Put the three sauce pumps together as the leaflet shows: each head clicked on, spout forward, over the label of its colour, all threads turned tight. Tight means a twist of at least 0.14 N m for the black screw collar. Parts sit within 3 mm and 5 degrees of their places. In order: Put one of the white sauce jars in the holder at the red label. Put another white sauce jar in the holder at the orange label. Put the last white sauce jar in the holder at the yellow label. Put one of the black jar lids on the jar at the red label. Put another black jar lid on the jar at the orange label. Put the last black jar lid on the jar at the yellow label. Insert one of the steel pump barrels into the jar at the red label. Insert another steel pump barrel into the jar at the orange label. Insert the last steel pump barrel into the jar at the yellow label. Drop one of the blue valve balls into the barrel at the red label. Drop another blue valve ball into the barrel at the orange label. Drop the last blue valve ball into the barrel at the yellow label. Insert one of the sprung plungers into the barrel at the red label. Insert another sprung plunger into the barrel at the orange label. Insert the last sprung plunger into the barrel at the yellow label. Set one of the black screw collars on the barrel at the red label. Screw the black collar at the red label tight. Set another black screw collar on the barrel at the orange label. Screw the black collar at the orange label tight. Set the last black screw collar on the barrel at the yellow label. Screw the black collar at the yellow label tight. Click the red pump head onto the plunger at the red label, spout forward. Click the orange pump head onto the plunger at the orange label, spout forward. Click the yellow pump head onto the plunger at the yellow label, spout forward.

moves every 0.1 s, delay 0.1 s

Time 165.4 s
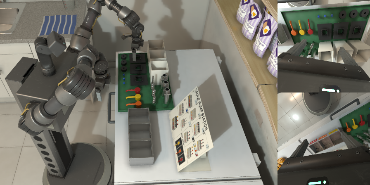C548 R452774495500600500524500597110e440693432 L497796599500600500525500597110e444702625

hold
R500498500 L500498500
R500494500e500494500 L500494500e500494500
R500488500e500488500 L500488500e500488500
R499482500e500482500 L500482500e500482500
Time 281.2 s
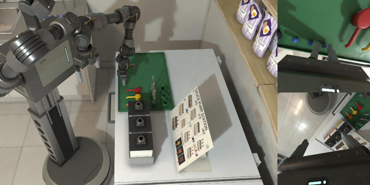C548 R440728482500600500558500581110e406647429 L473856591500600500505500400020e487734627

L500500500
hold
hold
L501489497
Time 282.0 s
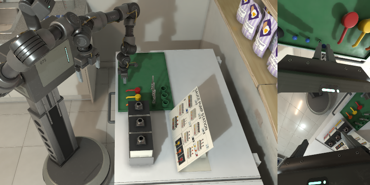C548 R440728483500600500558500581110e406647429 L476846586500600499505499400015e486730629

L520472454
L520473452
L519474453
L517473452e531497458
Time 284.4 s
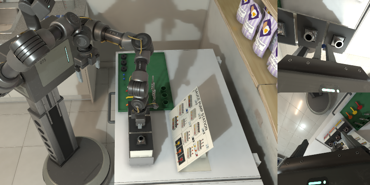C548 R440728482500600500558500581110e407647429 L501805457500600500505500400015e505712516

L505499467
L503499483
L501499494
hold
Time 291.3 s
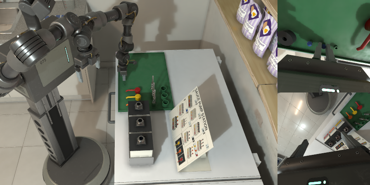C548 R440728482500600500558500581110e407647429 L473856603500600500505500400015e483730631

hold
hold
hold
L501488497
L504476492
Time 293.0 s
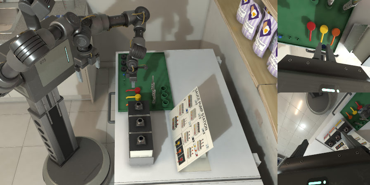C548 R440728482500600500558500581110e406647429 L491824553500600500505500400015e503729606

L507475447e526476441
L507475447e522468440
L507477447e516470442
L507479446
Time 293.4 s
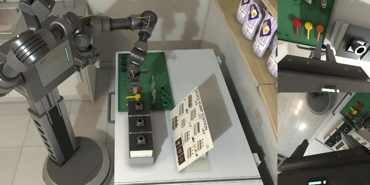C548 R440728482500600500558500581110e407647429 L494814531500600500505500400015e514721583

L507483445e506479445
L507487444e502480444
L508492443e498488444
L508496443e496496449
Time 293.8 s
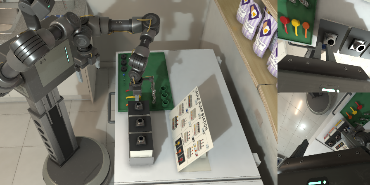C548 R440728482500600500558500581110e407647429 L497807508500600500505500400015e516711559

L508497442e493498449
L508497444
L506498453
L505498464
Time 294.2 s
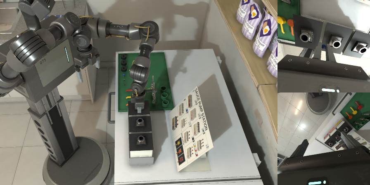C548 R440728482500600500558500581110e407647429 L501805485500600500505500400015e513710538

L502499481
hold
hold
L501500501
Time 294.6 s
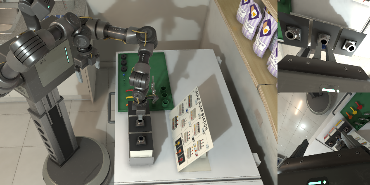C548 R440728482500600500558500581110e407647429 L501805475500600500505500400015e511710529

hold
L500501500
L500506500
L500512500
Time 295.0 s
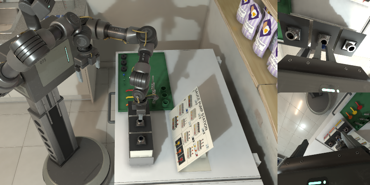C548 R440728482500600500558500581110e407647429 L502805475500600500505500400015e511710529

L500515500
L499515500
L500509499
hold
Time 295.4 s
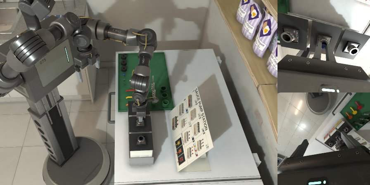C548 R440728482500600500558500581110e407647429 L502810475500600500505500400015e511714529

L499500500
hold
L500500500500500500511
hold
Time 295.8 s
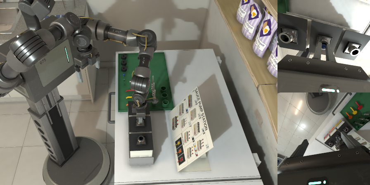C548 R440728482500600500558500581110e407647429 L502811475500600500505500400015e511715528

L500500500
hold
L499498501
L499488504
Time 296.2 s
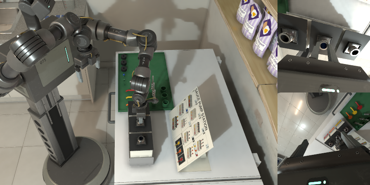C548 R440728482500600500558500581110e407647429 L502811475500600500505500400026e511715528

L499479510
L497481527
L494489545500500500510e510489540
L493499555
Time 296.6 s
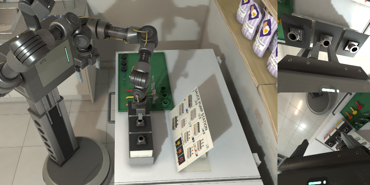C548 R440728482500600500558500581110e407647429 L501805480501600500505500400026e512711534

L493504557
L493508558
L492509556
L492511555
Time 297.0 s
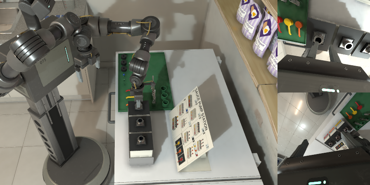C548 R440728483500600500558500581110e407647429 L499806503501600499505499400036e516711555

L492513554
L493516554e494509550
L493518555
L493519553
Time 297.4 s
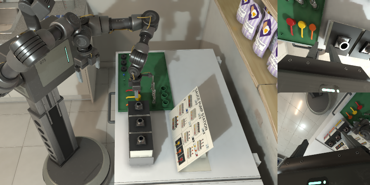C548 R440728482500600500558500581110e407647429 L496811526500600500505500400036e515715576

L493520553
L493521553
L493520552
L491520553
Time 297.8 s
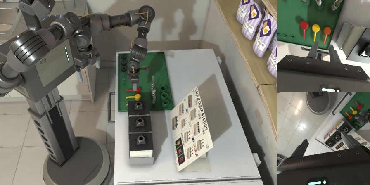C548 R440728482500600500558500581110e407647429 L493820548500600500505500400036e508720599

L490520552
L488520552
L487520552
L485520551
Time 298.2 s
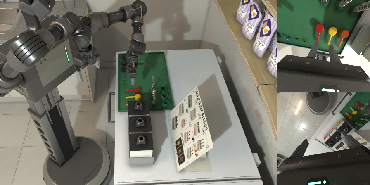C548 R440728482500600500558500581110e407647429 L489828569500600500505500400036e495723620

L483520550
L481520550
L480520549
L478520548
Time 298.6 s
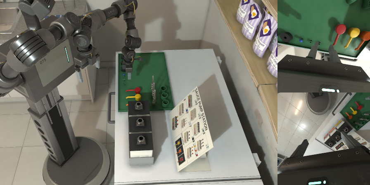C548 R440728482500600500558500581110e407647429 L483837591500600500505500400036e481722634

L478519546e487492511
L482516539
L487512530
L493506515
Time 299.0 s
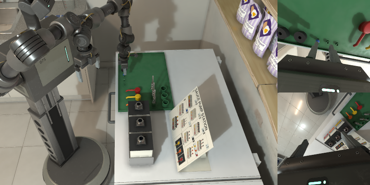C548 R440728483500600500558500581110e407647429 L474845610500600500505500400036e474719639

L497502505
hold
hold
hold
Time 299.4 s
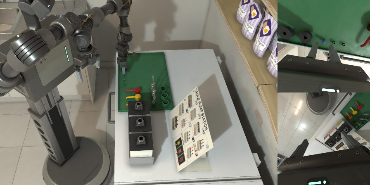C548 R440728482500600500558500581110e407647429 L472846614500600500505500400036e474719640

hold
L501511499
L501522499
L500524500
L500519500
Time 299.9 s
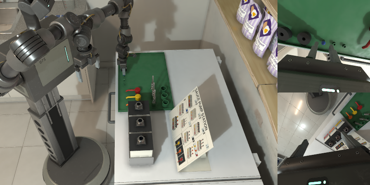C548 R440728482500600500558500581110e407647429 L473851614500600500505500400036e477722637

L500511500
hold
hold
L499499500500500500477
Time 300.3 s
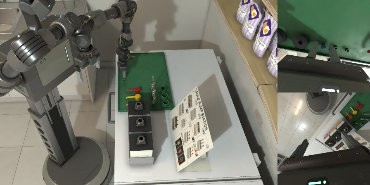C548 R440728482500600500558500581110e407647429 L473856614500600500505500400036e481726634

hold
hold
hold
hold
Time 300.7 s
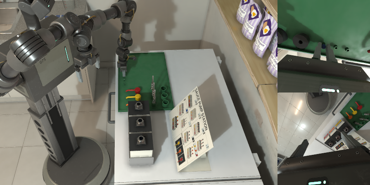C548 R440728482500600500558500581110e407647429 L473856614500600500505500400015e481726634

hold
L500487496
L502475490
L507469474
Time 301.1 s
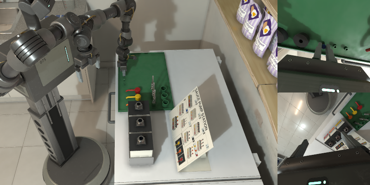C548 R440728482500600500558500581110e407647429 L473853613500600500505500400015e480725635

L511470458
L513472448
L514476447
L515478446
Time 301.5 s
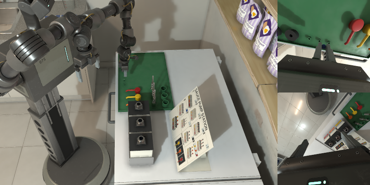C548 R440728482500600500558500581110e407647429 L477841596501600500505500400015e478721637

L515478445
L514478446e531515468
L514478447
L513478446
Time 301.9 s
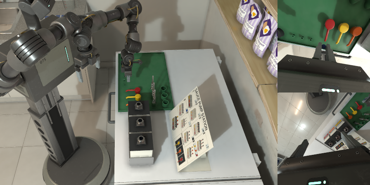C548 R440728482500600500558500581110e407647429 L483831573500600499505499400015e489726626

L514477445
L514477446e535498446
L514478447
L513478446e529487443
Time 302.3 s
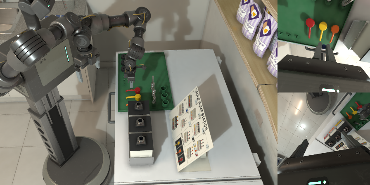C548 R440728482500600500558500581110e407647429 L489822551500600500505500400015e503728607

L513478446e525480441
L514477446e521471440
L514477446e515470441
L514478446
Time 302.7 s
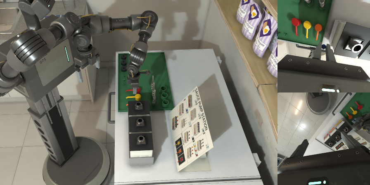C548 R440728482500600500558500581110e407647429 L494813529500600500505500400015e514720583

L513480447
L511485455e503485460
L508490466e500484466
L505494481e499486479
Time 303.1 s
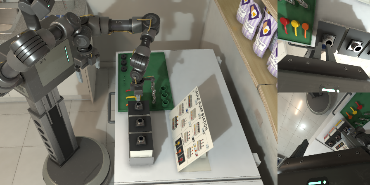C548 R440728482500600500558500581110e407647429 L499805508500600500505500400015e516712562

hold
L500500500
hold
hold
